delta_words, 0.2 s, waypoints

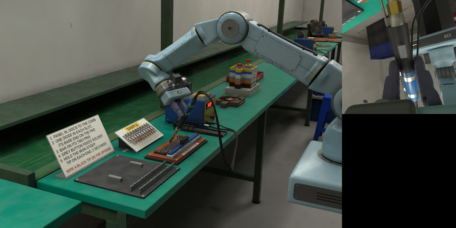R 40 396 1363, 52 67 -53, 73 -1 69, 20. Base. Camera 546, 0 28 96, 100 -1 0

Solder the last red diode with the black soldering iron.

R right 18 up 3 away 36 tipaway 0 close 20 B500500500
